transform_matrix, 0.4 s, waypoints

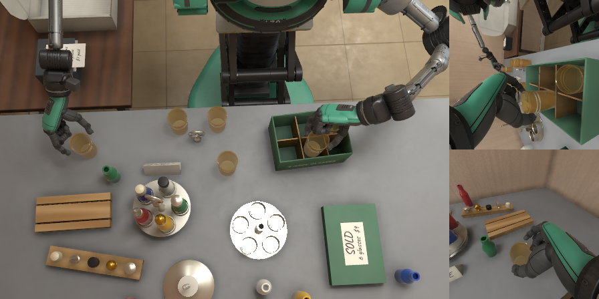R 398 -525 95, 38 39 -84, 71 -71 0, 42, tips 15 7 124, 16 86 125, 6 44 74, -10 40 66, -22 39 59. L 432 107 144, 48 -34 -81, 58 81 0, 34, tips 15 -12 125, 15 -77 126, 6 -46 63, -10 -43 55, -22 -42 51. Base. Camera 758 -156 1182, -28 2 -96, 4 100 1
right matrix: 0.591 0.709 0.385 0.398 0.594 -0.705 0.386 -0.525 0.545 0.000 -0.838 0.095; gripper: 0.042; thumb: 0.015 0.007 0.124; index: 0.016 0.086 0.125; middle: 0.006 0.044 0.074; ring: -0.010 0.040 0.066; little: -0.022 0.039 0.059
left matrix: -0.659 0.583 0.475 0.432 0.474 0.812 -0.340 0.107 -0.584 0.001 -0.812 0.144; gripper: 0.034; thumb: 0.015 -0.012 0.125; index: 0.015 -0.077 0.126; middle: 0.006 -0.046 0.063; ring: -0.010 -0.043 0.055; little: -0.022 -0.042 0.051
base: 0.000 0.000 0.000

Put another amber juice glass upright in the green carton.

right matrix: 0.592 0.708 0.386 0.398 0.594 -0.707 0.384 -0.525 0.545 0.002 -0.839 0.087; gripper: 0.033; thumb: 0.015 0.013 0.124; index: 0.015 0.079 0.125; middle: 0.006 0.044 0.075; ring: -0.010 0.040 0.067; little: -0.021 0.040 0.059
left matrix: -0.659 0.583 0.476 0.432 0.474 0.813 -0.339 0.107 -0.584 0.002 -0.811 0.102; gripper: 0.019; thumb: 0.016 -0.025 0.123; index: 0.016 -0.065 0.123; ring: -0.010 -0.044 0.055
